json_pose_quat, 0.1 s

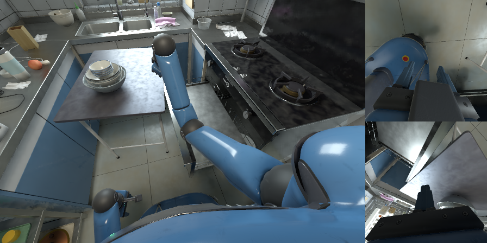R 701 -71 494, 59 3 -81, -58 72 -39, 0. L 230 222 127, 2 0 -100, 97 -26 2, 60. Base. Head -15 53. Camera 102 -19 878, 58 -16 -80, -26 -97 0
{"right": {"position": [0.701, -0.071, 0.494], "rotation": [0.292, -0.361, 0.880, -0.100], "gripper": 0.000}, "left": {"position": [0.230, 0.222, 0.127], "rotation": [0.006, 0.792, 0.610, 0.007], "gripper": 0.060}, "base": [0.000, 0.000, 0.000], "head": [-0.261, 0.925]}

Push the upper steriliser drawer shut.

{"right": {"position": [0.666, -0.068, 0.452], "rotation": [0.287, -0.400, 0.862, -0.121]}}
